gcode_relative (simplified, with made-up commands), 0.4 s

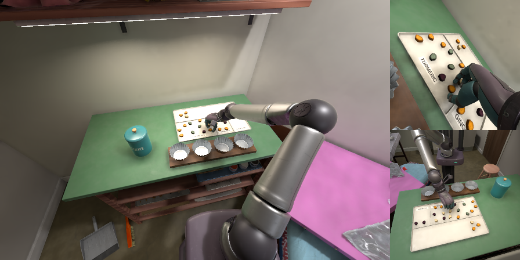R 635 25 21, 0 0 -100, 78 62 0, 17, tips 15 24 124, 15 69 125, 6 43 75, -10 40 66, -21 39 60. Base. Camera 22 149 691, 67 -3 -74, -5 -100 0

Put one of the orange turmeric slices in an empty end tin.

G91 G1 X0.0 Y-0.1 Z-3.6 A0.0 B0.0 C0.0 S17.5
